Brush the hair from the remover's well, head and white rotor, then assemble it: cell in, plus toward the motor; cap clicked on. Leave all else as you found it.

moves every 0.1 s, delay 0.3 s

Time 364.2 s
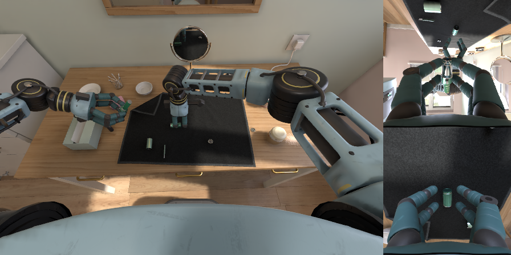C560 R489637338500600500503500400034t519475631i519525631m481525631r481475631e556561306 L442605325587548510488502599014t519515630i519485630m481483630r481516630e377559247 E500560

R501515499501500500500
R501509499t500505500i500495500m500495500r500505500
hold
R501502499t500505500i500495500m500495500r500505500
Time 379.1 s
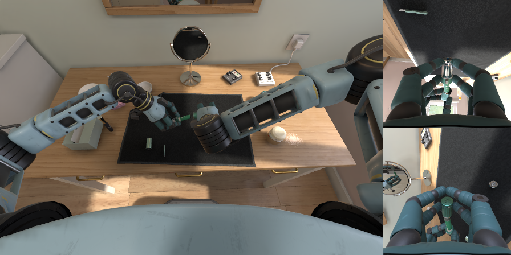C560 R515614329503570571516570431000t519492627i519504626m481517630r481483630e581544304 L484622328552585506488501599014t519515630i519486630m481483630r481516630e397579276 E500560

Rt500494502m500496499r500504499
Rt500501500i500499500m500488496r500511496
Rt500508497i500489495m500481492r500519492
Ri500488495
hold
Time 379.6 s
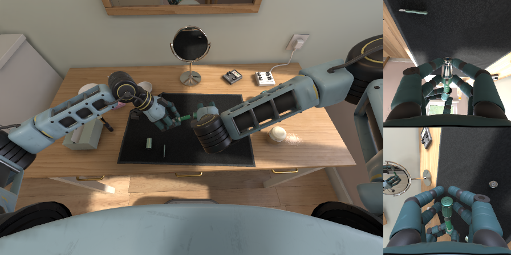C560 R515614329503570571516570431009t519486629i519511629m481518631r481482631e581544304 L484622328552585506488501599014t519515630i519486630m481483630r481516630e397579276 E500560

Rt500501499i500497498m500483493r500517493
Rt500495502i500506503m500493498r500507498
Rt500493503i500510504m500497499r500503499
Rm500496499r500504499
Rt500502499i500498499m500488496r500512496
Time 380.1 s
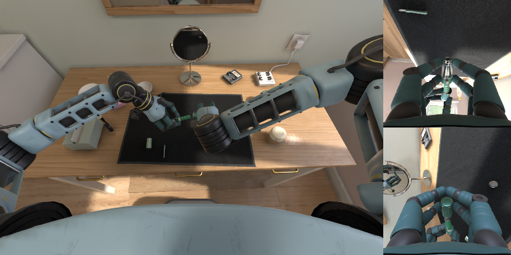C560 R515614329503570571516570431000t519492627i519504626m481517630r481483630e581544304 L484622328552585506488501599014t519515630i519486630m481483630r481516630e397579276 E500560

Rt500509496i500488494m500481492r500519492
hold
Ri500492496
Rt500498501i500501501m500488496r500512496
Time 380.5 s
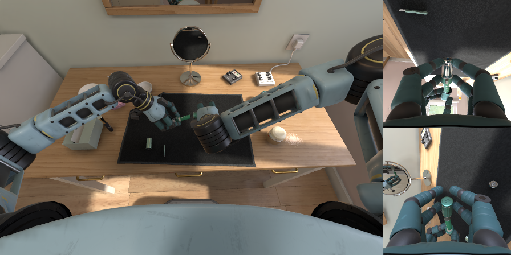C560 R515614329503570571516570431010t519486630i519512629m481517631r481482630e581544304 L484622328552585506488501599014t519515630i519486630m481483630r481516630e397579276 E500560

Rt500493503i500510504m500497499r500503499
Rt500493503
Rt500498501i500504502m500492498r500508498
Rt500506498i500492497m500484494r500515495
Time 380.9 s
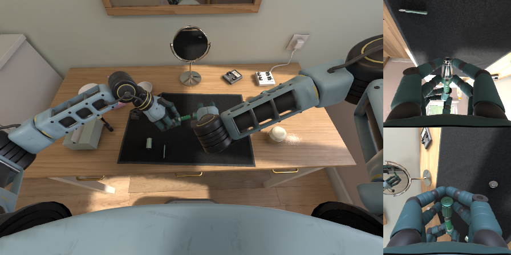C560 R515614329503570571516570431001t519489628i519507627m481517631r481483630e581544304 L484622328552585506488501599014t519515630i519486630m481483630r481516630e397579276 E500560

Rt500509496i500487494m500481492r500518492
Rr500518493
Rt500503498i500495497
Rt500498501i500502501m500488496r500512496
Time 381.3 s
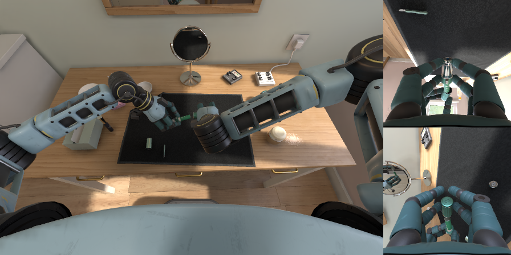C560 R515614329503570571516570431002t519490629i519508628m481517631r481483631e581544304 L484622328552585506488501599014t519515630i519486630m481483630r481516630e397579276 E500560

Rt500493503i500510504m500497499r500502499
Rt500493503
Rt500498500i500503501m500492497r500508497
Rt500506497i500492496m500484494r500516494
Rt500509496i500488494m500481492r500519492
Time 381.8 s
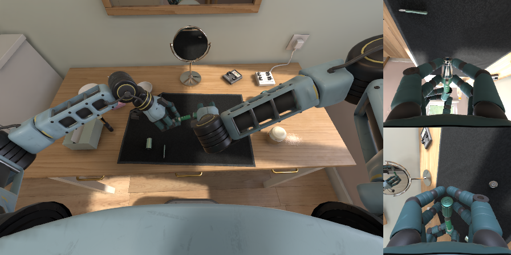C560 R515614329503570571516570431008t519486630i519511629m481518631r481482631e581544304 L484622328552585506488501599014t519515630i519486630m481483630r481516630e397579276 E500560

Rt500506498i500490496r500518493
Ri500495498
Rt500498501i500502501m500488496r500512496
R500500499500499501500t500493503i500510504m500497499r500503499
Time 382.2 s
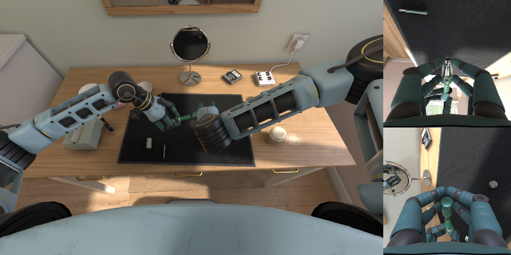C560 R515614329503570571516570431000t519492627i519505626m481517630r481483630e581544304 L484622328552585506488501599014t519515630i519486630m481483630r481516630e397579276 E500560

R500501500499494506500
R500502502498488511500t500500501i500501500m500489496r500511496e531496488
R501503503497484515500t500508497i500489495m500482493r500518493
R500504502497484516500t500508496m500481492
R499503501498489512500r500518493
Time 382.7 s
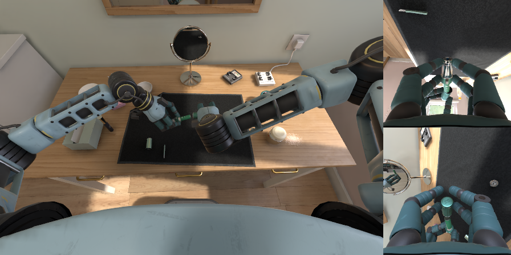C560 R514614330498571571516570431010t519486630i519512629m481518631r481482630e583544304 L484622328552585506488501599014t519515630i519486630m481483630r481516630e397579276 E500560

R497501500499494506500t500502499i500496498
R496500499t500496502i500505503m500492498r500508498
R495499499t500493503i500510504m500497499r500503499
R497498499r500503499
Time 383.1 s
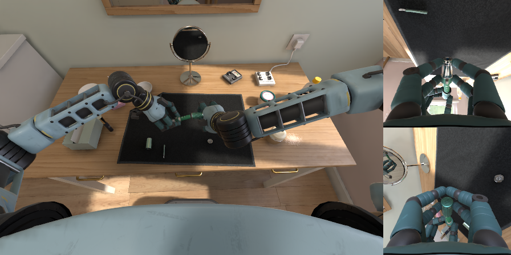C560 R513615331476571567516571431000t519492627i519504626m481517630r481483630e595544299 L484622328552585506488501599014t519515630i519486630m481483630r481516630e396579276 E500560

R499497499t500501499i500499499m500489496r500511496
R499497499500500499500t500508497i500489495m500481493r500518493
R498498498t500508497i500488495m500481493r500518493
R498499499500500498500
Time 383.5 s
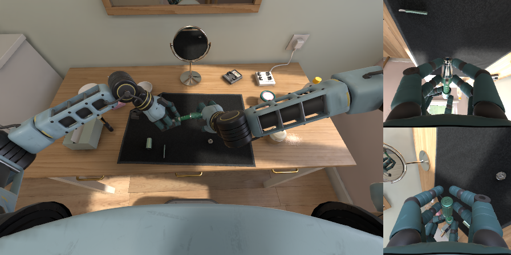C560 R512615331475571566516570431009t519486630i519512629m481518631r481482630e595544298 L484622328552585506488501599014t519515630i519486630m481483630r481516630e397579276 E500560

R498499499500500499500i500496498m500482492
Rt500496501i500506502m500492497r500508497
Rt500493502i500510504m500497499r500503499
hold
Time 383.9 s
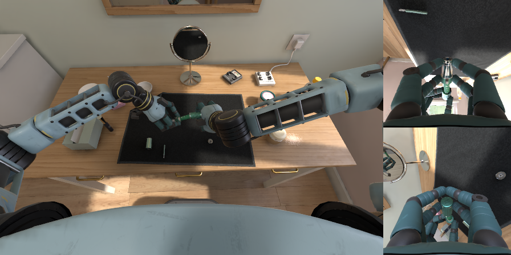C560 R511615331476571566518570431000t519492628i519504626m481517631r481483630e594543299 L484622328552585506488501599014t519515630i519486630m481483630r481516630e397579276 E500560

Rt500501500i500499500m500489496r500511497
Rt500508497i500489495m500482493r500518493
Ri500488494m500481492r500518493
Ri500492496
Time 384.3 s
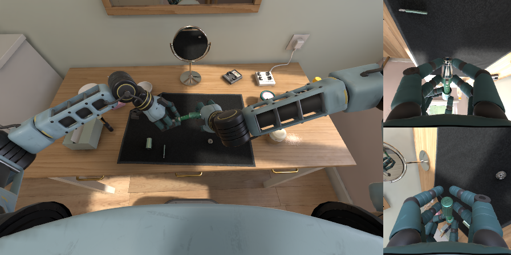C560 R511614331476571566518570431010t519486629i519512629m481518631r481482630e594543299 L484622328552585506488501599014t519515630i519486630m481483630r481516630e397579276 E500560

Ri500496498
Rt500496502i500505502m500492497r500508497
Rt500493503i500510504m500497499r500503499
Rr500503499
Rt500501499i500499500m500489496r500511496
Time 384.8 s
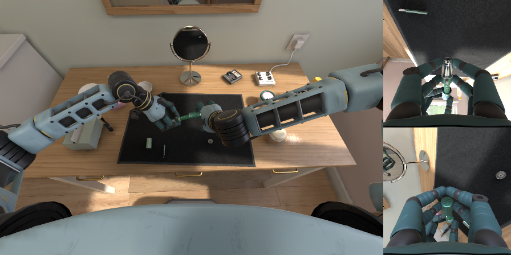C560 R511614331476571566518570431000t519491628i519505626m481517631r481483630e594543299 L484622328552585506488501599014t519515630i519486630m481483630r481516630e397579276 E500560

Rt500508497i500489495m500481493r500518493
Rt500508497i500488495r500518493
Rm500482493
Rt500502499i500497498m500483493r500517493
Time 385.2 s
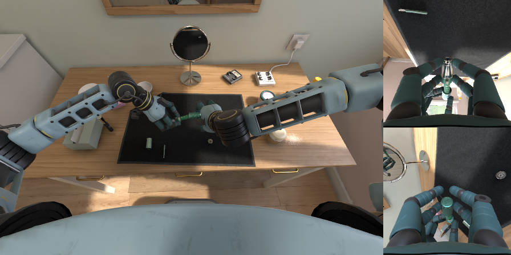C560 R511614331476571566518570431007t519488629i519511629m481517630r481483630e594543299 L484622328552585506488501599014t519515630i519486630m481483630r481516630e397579276 E500560

Rt500495502i500506503m500493498r500507498
Rt500493503i500510504m500497499r500503499
Rt500495502i500508503m500495499r500504499
Rt500502499i500497499m500487496r500512496
Rt500508496i500488494m500481492r500519492
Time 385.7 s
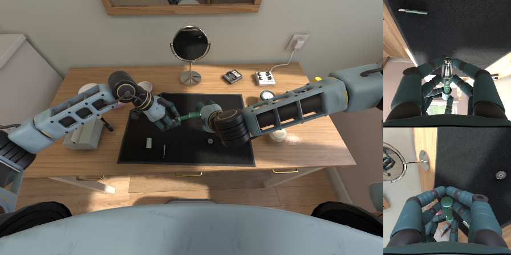C560 R511614331476571566518570431004t519488629i519509628m481518631r481482631e594543299 L484622328552585506488501599014t519515630i519486630m481483630r481516630e397579276 E500560

hold
Ri500493497r500518493
Rt500501500i500498500m500484494r500516494
Rt500495502i500507503m500494498r500506498
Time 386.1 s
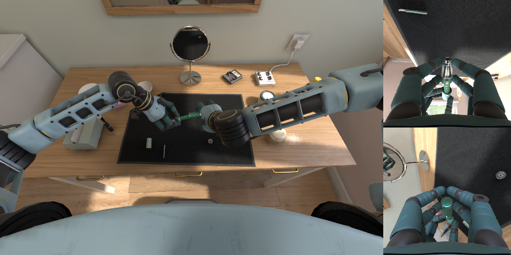C560 R511614331476571566518570431000t519491627i519505626m481517631r481483630e594543299 L484622328552585506488501599014t519515630i519486630m481483630r481516630e397579276 E500560

Rt500493503i500510504m500497499r500503499
Rt500495502i500508503m500495499r500505499
Rt500503499i500497498m500487495r500512495
Rt500509496i500488494m500481492r500519492
Rt500508497
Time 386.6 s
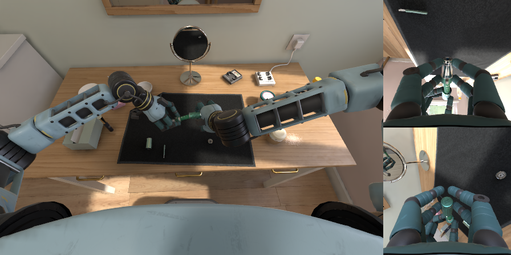C560 R511614331476571566518570431010t519486630i519512629m481518631r481482631e594543299 L484622328552585506488501599014t519515630i519486630m481483630r481516630e397579276 E500560

Rt500504498i500493497r500518493
Rt500498501i500502501m500489496r500511496
Rt500492503i500510504m500497499r500503499
Rt500493503
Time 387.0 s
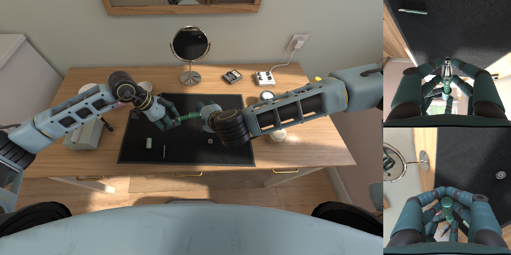C560 R511614331476571566518570431000t519492627i519505626m481517631r481483630e594543299 L484622328552585506488501599014t519515630i519486630m481483630r481516630e397579276 E500560

Rt500499501i500502501m500491497r500508498
Rt500507497i500491496m500483493r500516494
Rt500509496i500487495m500481492r500518493
R500499499500499499500t500506497i500491496
R499497499500498498500
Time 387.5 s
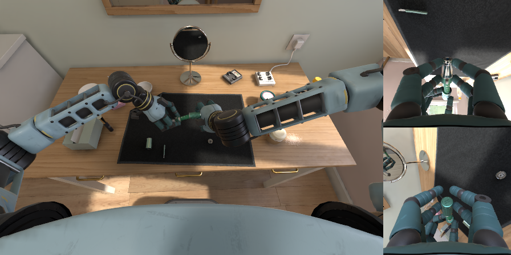C560 R511614331476571566518570431010t519486630i519512629m481518631r481482630e594543299 L484622328552585506488501599014t519515630i519486630m481483630r481516630e397579276 E500560

R498496499500497496500t500498501i500503501m500489496r500511496
R497495499500496496500t500493503i500510504m500497499r500503499e494490502
R496495499500496494500 Le500498501
R495495499500498492500t500498500i500502501m500491497r500508497
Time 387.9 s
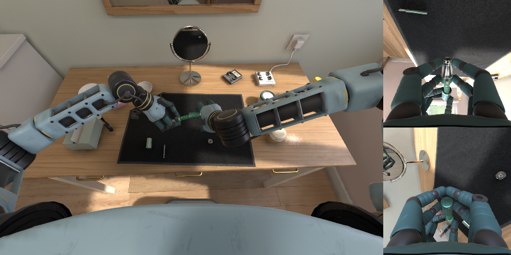C560 R511614331476572566519570431000t519492627i519504626m481517630r481483630e593543299 L484622328552585506488501599014t519515630i519486630m481483630r481516630e397579276 E500560

R495495498500500490500t500506497i500491496m500484494r500516494
R494495498501501488500t500508496i500487494m500481492r500518493
R494495498501501488500t500506498i500490496
R493496497501501489500i500495498
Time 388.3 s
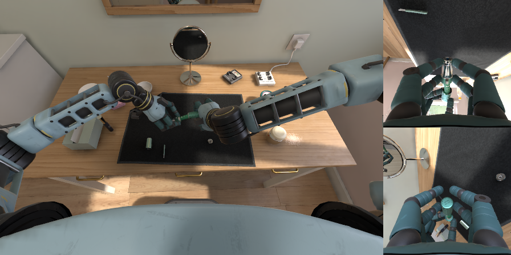C560 R510612330479573565527568432008t519487629i519511629m481518630r481482630e589539301 L484622328552585506488501599014t519515630i519486630m481483630r481516630e396578276 E500560

R493497497501501490500t500496502i500506502m500492497r500508497
R492498497501501491500t500493503i500511504m500497500r500503500
R492498498501501493500m500497499
R493500498501501494500t500501500i500501500m500490497r500509497
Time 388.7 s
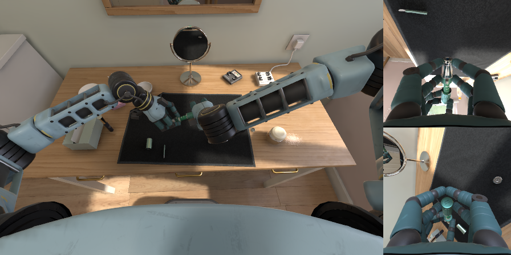C560 R508612330489575566534565432000t519491627i519504626m481517630r481483630e582537303 L484622328552585506488501599014t519515630i519486630m481483630r481516630e397579276 E500560

R493501498501500495500t500507497i500490495m500483493r500517493
R493502498t500509496i500487494m500481492r500518492
R494502498
R494503498t500502499i500495498
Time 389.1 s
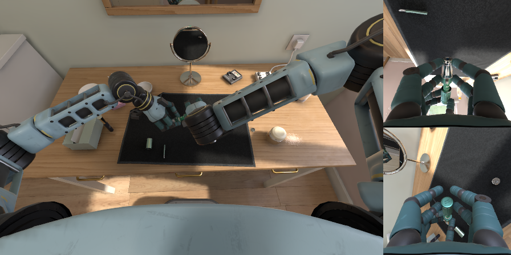C560 R506611330497575567540562432011t519486630i519513629m481518631r481482631e575537305 L484622328552585506488501599014t519515630i519486630m481483630r481516630e397579276 E500560

R495503499t500498501i500503501m500488496r500511496
R495502499t500493503i500510504m500497499r500502499
R496502499
R497501499t500498500i500502501m500491497r500508497
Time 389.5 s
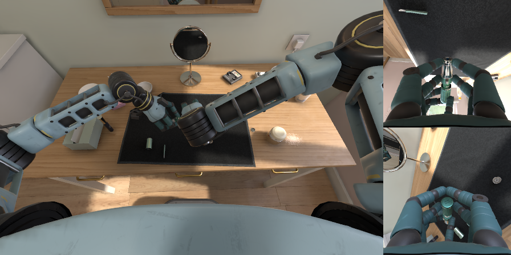C560 R503612329499574567542561433000t519492627i519505626m481517630r481483630e571538306 L484622328552585506488501599014t519515630i519486630m481483630r481516630e397579276 E500560

R498501499t500506497i500491496m500484494r500516494
R498501498t500508497i500488495m500481493r500519493
R498501498r500518493
R498501498
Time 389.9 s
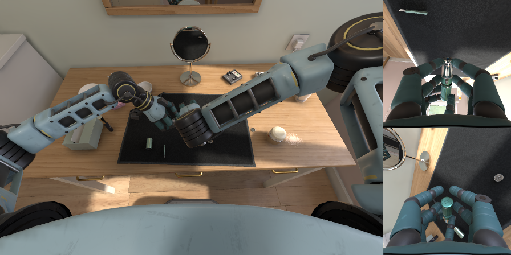C560 R502613329499574567542561433008t519487629i519511628m481517630r481482630e569538306 L484622328552585506488501599014t519515630i519486630m481483630r481516630e397579276 E500560

R498501499t500498501i500503501m500489496r500511496
R498501499t500493503i500510504m500497499r500503500 Lt500486495i501528484m501530484r501469482
L501499499
Rt500499500i500502501m500491497r500509497
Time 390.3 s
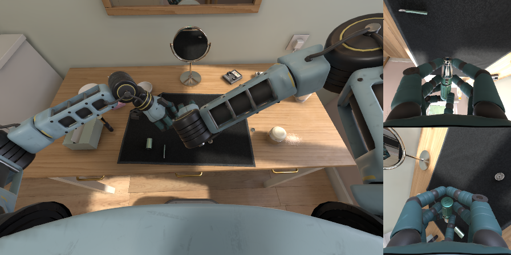C560 R501614329499574567542561433000t519492627i519504626m481517631r481483630e568539306 L484622328552585506488501599014t519516630i519486630m481483630r481516630e397579276 E500560

Rt500506497i500491497m500484494r500516494
Rt500508496i500488494m500481492r500519492
Ri500491495
Rt500503499i500495498
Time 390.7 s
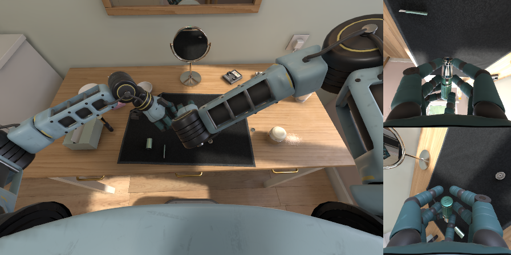C560 R500614329499574567542561433008t519487629i519511629m481517631r481482631e568539307 L484622328552585506488501599014t519516630i519486630m481483630r481516630e397579276 E500560

Rt500497502i500504502m500490497r500510497
Rt500493503i500510504m500497499r500503499
hold
R500500499499501500500t500499500i500501501m500491497r500509497
R500499500492505499500t500507497i500490496m500483493r500517493
